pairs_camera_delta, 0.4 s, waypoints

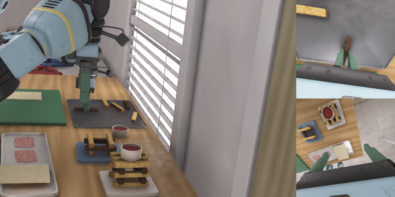R -154 -19 1129, -10 96 28, 15 29 -94, 110. L -239 33 1819, -10 95 28, 15 30 -94, 14. Base. Camera 589, 10 -96 -28

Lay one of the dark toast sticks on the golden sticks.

R: position x=+0 y=+0 z=+0 | L: position x=+18 y=-39 z=-65 rotation rx=+0.2 ry=+0.2 rz=-0.5 grip=-2 | base forward=+0 left=+0 turn_left=+0.0
